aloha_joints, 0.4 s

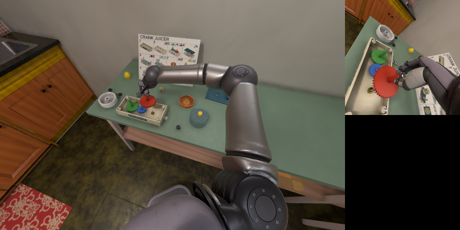R joints 107 36 64 89 -101 -44 43, 606 -71 156, 1 0 -100, 95 32 1, 10, tips 12 26 104, 20 47 105, 5 50 105, -9 36 46. Torso joints 832. Base. Head -22 55. Camera 119 -29 634, 53 -21 -82, -37 -93 0
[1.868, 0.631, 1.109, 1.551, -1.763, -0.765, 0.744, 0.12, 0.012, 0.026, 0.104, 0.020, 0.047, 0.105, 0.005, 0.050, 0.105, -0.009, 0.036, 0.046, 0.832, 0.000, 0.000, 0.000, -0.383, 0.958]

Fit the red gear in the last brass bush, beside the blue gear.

[1.835, 0.704, 1.035, 1.686, -1.913, -0.688, 0.861, 0.00, 0.012, 0.040, 0.099, 0.019, 0.042, 0.103, 0.005, 0.042, 0.100, -0.009, 0.036, 0.046, 0.832, 0.000, 0.000, 0.000, -0.381, 0.957]
